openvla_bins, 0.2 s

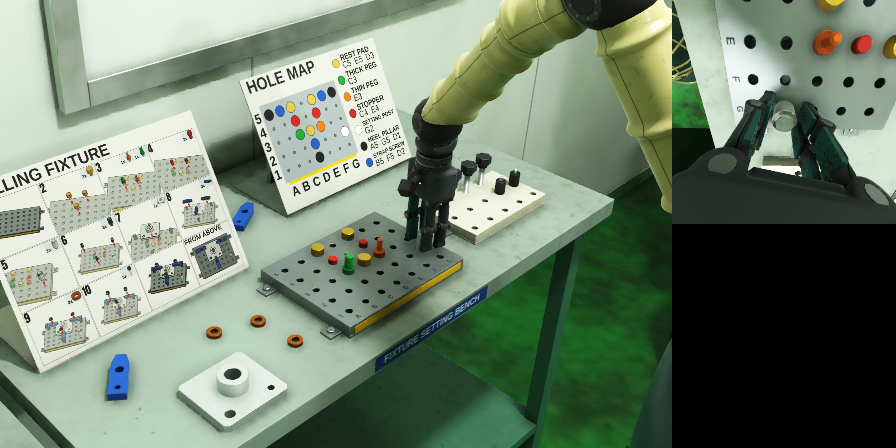R 166 18 1610, -4 85 53, -50 -48 73, 34. Camera 913, 3 -85 -53

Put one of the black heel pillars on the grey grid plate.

128 125 127 128 128 128 90
